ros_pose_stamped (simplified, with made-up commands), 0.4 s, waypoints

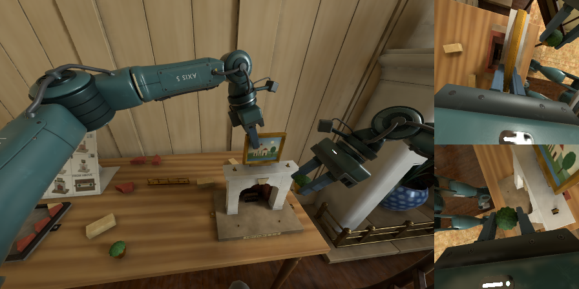R 412 -171 249, -3 59 -81, 100 6 1, 40. L 496 -51 314, 7 -34 -94, -97 -23 1, 12. Base. Camera 119 11 532, 85 11 -52, 13 -99 0
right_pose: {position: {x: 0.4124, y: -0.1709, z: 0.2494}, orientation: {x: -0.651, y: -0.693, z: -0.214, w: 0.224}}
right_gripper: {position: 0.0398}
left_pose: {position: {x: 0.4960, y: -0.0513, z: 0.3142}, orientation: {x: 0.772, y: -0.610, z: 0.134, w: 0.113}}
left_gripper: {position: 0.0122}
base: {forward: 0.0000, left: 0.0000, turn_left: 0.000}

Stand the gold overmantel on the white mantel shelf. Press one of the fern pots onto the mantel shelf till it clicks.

right_pose: {position: {x: 0.4124, y: -0.1709, z: 0.2495}, orientation: {x: -0.651, y: -0.692, z: -0.215, w: 0.224}}
right_gripper: {position: 0.0300}
left_pose: {position: {x: 0.4950, y: -0.0514, z: 0.3029}, orientation: {x: 0.772, y: -0.611, z: 0.135, w: 0.116}}
left_gripper: {position: 0.0003}
base: {forward: -0.0001, left: 0.0001, turn_left: 0.000}
